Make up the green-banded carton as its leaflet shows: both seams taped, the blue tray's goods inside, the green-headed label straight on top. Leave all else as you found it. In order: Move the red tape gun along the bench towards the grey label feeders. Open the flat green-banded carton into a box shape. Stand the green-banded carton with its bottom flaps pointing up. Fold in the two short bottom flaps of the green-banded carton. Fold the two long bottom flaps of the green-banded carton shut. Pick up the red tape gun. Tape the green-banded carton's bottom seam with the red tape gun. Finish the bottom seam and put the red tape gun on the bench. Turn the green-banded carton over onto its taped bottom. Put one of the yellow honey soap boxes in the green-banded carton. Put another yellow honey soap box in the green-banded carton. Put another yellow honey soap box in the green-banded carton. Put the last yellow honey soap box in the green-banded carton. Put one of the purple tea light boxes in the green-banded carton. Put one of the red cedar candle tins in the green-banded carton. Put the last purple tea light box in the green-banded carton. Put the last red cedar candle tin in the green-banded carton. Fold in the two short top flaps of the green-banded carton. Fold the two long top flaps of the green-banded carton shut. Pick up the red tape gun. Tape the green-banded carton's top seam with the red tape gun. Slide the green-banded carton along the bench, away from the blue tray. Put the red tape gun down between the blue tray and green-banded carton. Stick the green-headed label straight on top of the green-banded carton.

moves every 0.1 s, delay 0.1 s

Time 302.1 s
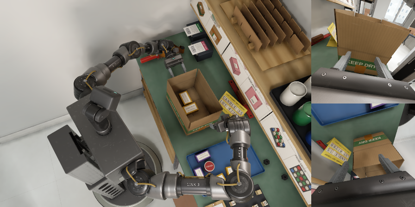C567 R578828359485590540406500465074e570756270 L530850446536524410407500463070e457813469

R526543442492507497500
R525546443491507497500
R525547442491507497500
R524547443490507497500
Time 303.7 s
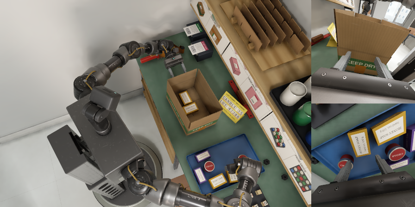C567 R596869314496598520401499483071e569774254 L530850446536524410407500463070e457813470

R500531500
R499525499
R500515500
hold
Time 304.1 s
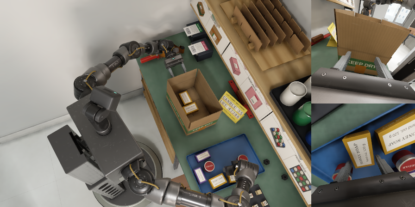C567 R596881314497598520401500484071e570780255 L530850446536524410407500463070e457813470

hold
R500499499500500500460
R500499499500500500460
R500500500500500500460
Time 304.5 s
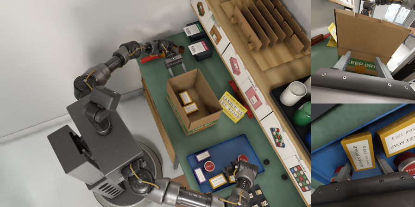C567 R596881314497598520401500484070e570780255 L530850446536524410407500463070e457813469

hold
R500501500500500500460
R500500500500500500490
R499500500500500500490
R499500500500500500490
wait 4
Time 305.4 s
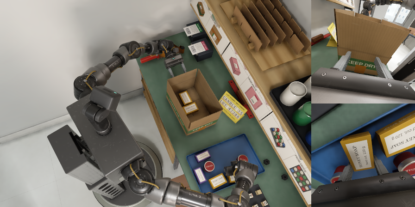C567 R596881314497598520401500484055e570780255 L530850446536524410407500463070e457813470

R498480502
R496460506501499501500
R490445516503498501500
R483444525505497502500e497473498
R476446536507496502500e498475503
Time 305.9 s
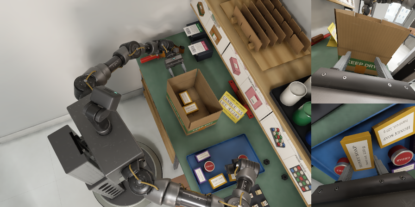C567 R594867317496597523401500483055e568772253 L530850446536524410407500463070e457813470

R472447544508495502500e499476507
R468449548509494503500e500480512
R467448551509494503500e500478514
R466448551509494503500
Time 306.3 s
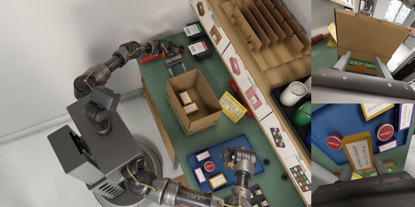C567 R584848334492594532403500477055e568763256 L530850446536524410407500463070e457813469

R466449551509494503500
R466453552507494502500
R467461552504495501500
R466470555500496500500
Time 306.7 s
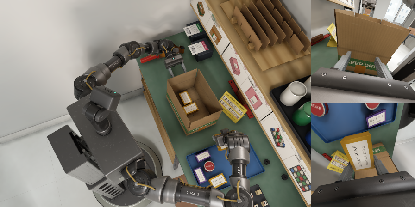C567 R572829353487590541405500469055e569756266 L530850446536524410407500463070e457813470

R466477557497496499500e498476562
R466485557494496498500e493475570
R467491557493497496500
R470507551491498496500
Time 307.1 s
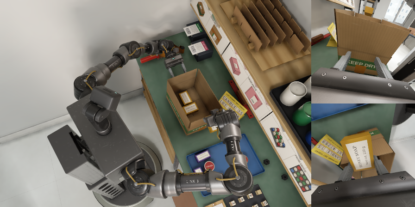C567 R560822375486592536407500464055e568747292 L530850446536524410407500463070e457813469

R474523545491499495500
R480543534490499495500
R485555526491499496500
R491567516494500497500
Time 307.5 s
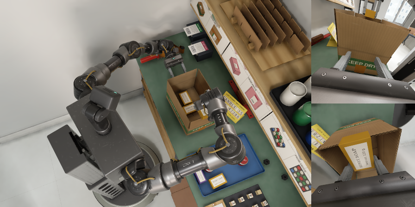C567 R551831391491597523407500463055e563750318 L530850446536524410407500463070e457813469

R497570508
R500571501e504545515
R501570499e503546512
R501566498
